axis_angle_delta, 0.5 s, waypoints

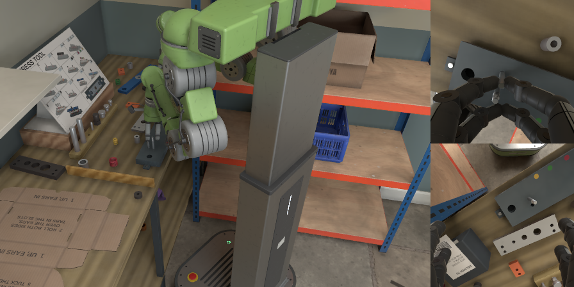R 494 -125 191, 0 0 -100, 0 100 0, 126, tips 18 -74 147, 18 74 147, -18 74 147, -18 -74 147. L 395 79 77, 5 8 -100, 74 -67 -2, 3, tips 18 8 146, 18 -11 146, -18 -5 145, -18 5 145. Base. Camera -544 849 985, 50 -61 -62, -76 -65 3

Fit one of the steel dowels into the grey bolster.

right position: 0.1 0.0 -0.1; rotation: 0.32 0.90 -0.29 0.1
left position: 0.0 0.0 -0.1; rotation: 0.11 0.95 -0.29 0.1; gripper: 0.0; thumb: 0.0 -3.2 -2.2; index: 0.0 4.5 -3.5; middle: 0.0 4.0 -3.3; ring: 0.0 -4.0 -3.3
base: 0.0 0.0 0.0
